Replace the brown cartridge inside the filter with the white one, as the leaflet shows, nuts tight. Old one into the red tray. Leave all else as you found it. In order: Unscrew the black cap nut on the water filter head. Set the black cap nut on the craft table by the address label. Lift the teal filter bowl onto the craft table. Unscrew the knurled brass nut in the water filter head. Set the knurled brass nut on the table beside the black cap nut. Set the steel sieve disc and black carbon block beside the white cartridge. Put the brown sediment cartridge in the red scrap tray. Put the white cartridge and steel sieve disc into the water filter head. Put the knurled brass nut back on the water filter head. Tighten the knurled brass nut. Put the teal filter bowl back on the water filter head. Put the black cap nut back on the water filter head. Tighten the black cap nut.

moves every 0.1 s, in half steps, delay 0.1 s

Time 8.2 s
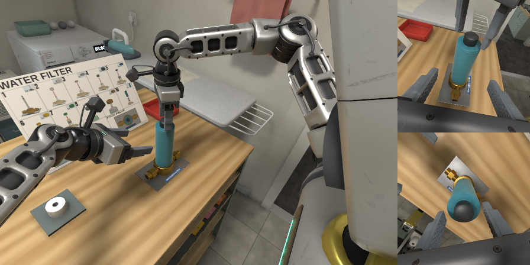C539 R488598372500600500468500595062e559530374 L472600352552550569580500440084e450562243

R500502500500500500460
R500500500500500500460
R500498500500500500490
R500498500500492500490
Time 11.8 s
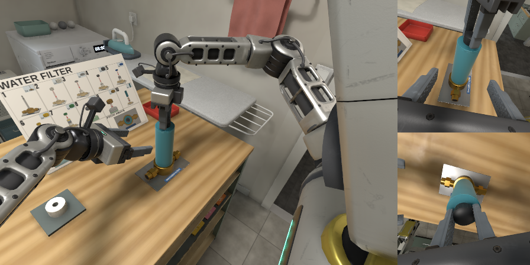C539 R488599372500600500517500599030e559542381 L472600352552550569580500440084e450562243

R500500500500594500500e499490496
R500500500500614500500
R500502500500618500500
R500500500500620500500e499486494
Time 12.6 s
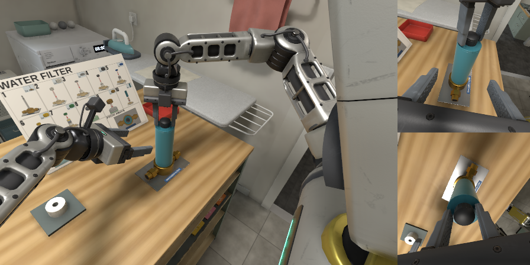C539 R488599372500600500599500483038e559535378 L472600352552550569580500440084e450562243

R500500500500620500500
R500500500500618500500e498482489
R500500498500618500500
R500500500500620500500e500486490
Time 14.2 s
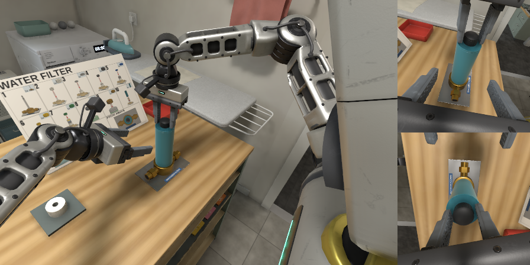C539 R488598372500600500416500554038e559530375 L472600352552550569580500440084e450562243

R500500500500432500500e502518511
R500500500500388500500
R500500500502380500500e501522514
R500500500502380500500
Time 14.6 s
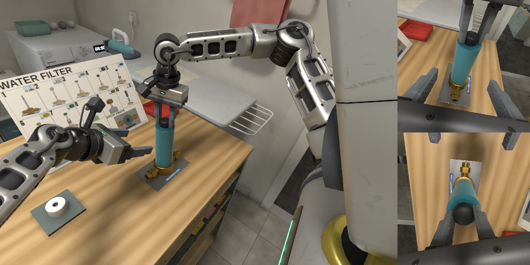C539 R488598372500600500402500521030e559533376 L472600352552550569580500440084e450562243

R500500500500380500500
R500500500500380500500e502520511
R500500500500382500500
R500500500500382500500
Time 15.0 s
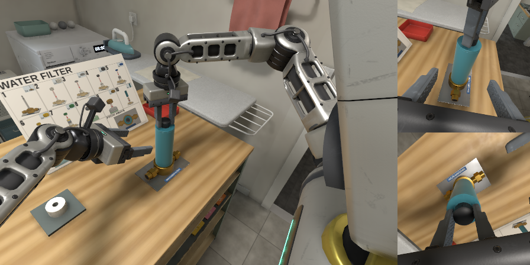C539 R488598372500600500430500429030e559538379 L472600352552550569580500440084e450562243

R500500500500380500500e501516506
R500500500500380500500e500506502
R500500500500382500500
R500500500500382500500
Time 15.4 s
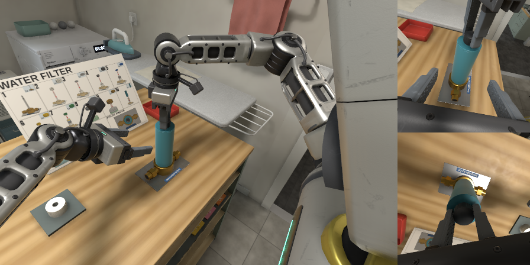C539 R488598372500600500511500401030e559539380 L472600352552550569580500440084e450562243

R500500500500380500500e500500500
R500500500500380500500
R500500500500380500500
R500500500500382500500e500496498
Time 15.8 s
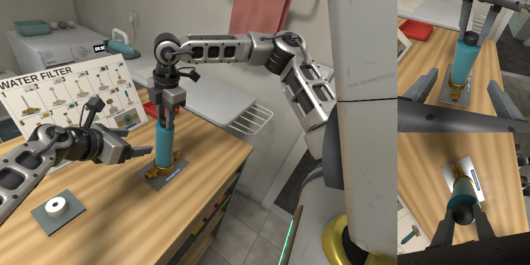C539 R488598372500600500584500446030e559540380 L472600352552550569580500440084e450562243

R500500500500382500500
R500500500500380500500
R500500500500380500500e500498500
R500500500500380500500
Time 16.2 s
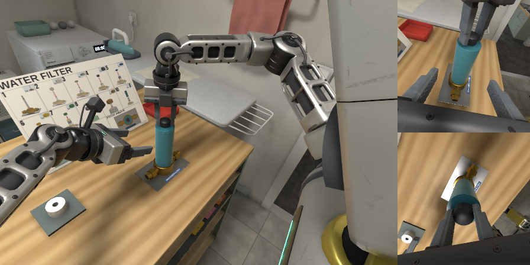C539 R488598372500600500595500531030e559539380 L472600352552550569580500440084e450562243

R500500500500380500500
R500500500500382500500e500498498
R500500500500390500500
R500500500500430500500
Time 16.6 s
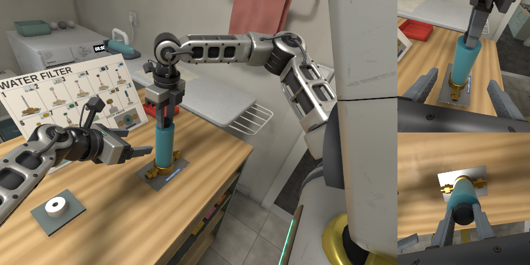C539 R488598372500600500536500593030e559539380 L472600352552550569580500440084e450562243

R500500500500474500500
hold
hold
R500500500500550500510
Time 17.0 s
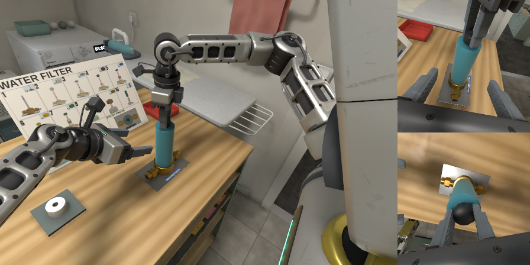C539 R488598372500600500516500599030e559539380 L472600352552550569580500440084e450562243

R500500500500600500508e501490496
R500500500500618500500
R500500500500618500500
R498498500500618500500e499484492
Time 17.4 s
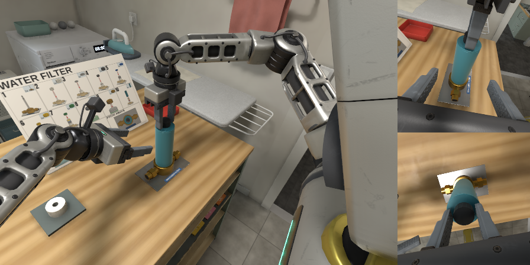C539 R488598372500600500575500566038e559536378 L472600352552550569580500440084e450562243

R500500500500618500500
R500500500500620500500
R500500500500620500500
R500500500500618500500e500484490
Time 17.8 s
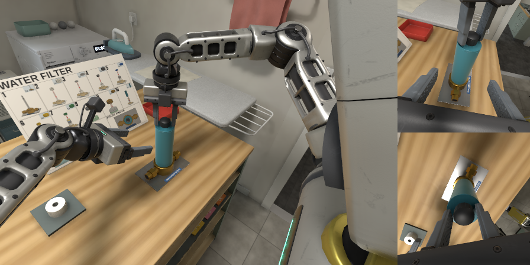C539 R488598372500600500599500483038e559532376 L472600352552550569580500440084e450562243

R500500500500618500500
R500500500500620500500e501490494
R500498500500620500500e502498500
R500500500500618500500e502502502
